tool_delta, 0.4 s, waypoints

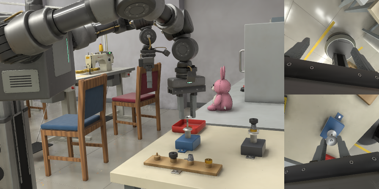R 132 244 988, 0 100 0, -96 0 -27, 28. L 24 197 1416, 0 100 0, -3 0 -100, 110. Camera 351, -1 17 99, 100 5 0

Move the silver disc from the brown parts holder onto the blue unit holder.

R500501510500500500496 L500500500
